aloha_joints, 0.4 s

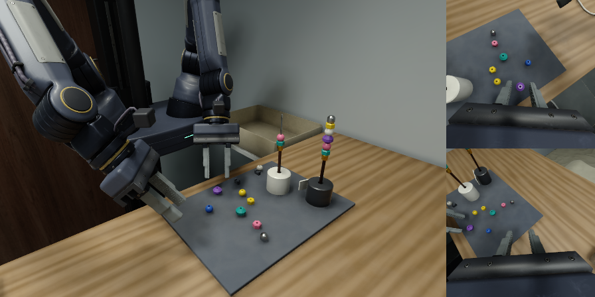R joints 12 32 -2 107 45 26 74, 529 -192 896, 42 50 -76, 77 -64 0, 34. L joints -50 48 -28 123 139 12 32, 425 -19 845, 40 -33 -85, -64 -77 0, 37. Torso joints 497. Base. Camera 874 -366 1189, -70 57 -44, 64 77 -2
[-0.865, 0.843, -0.484, 2.153, 2.424, 0.217, 0.561, 0.34, 0.206, 0.558, -0.033, 1.865, 0.789, 0.456, 1.286, 0.31, 0.497, 0.000, 0.000, 0.000]

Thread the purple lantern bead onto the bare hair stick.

[-0.868, 0.857, -0.490, 2.152, 2.432, 0.233, 0.560, 0.34, 0.207, 0.558, -0.032, 1.865, 0.789, 0.456, 1.285, 0.31, 0.497, 0.000, 0.000, 0.000]
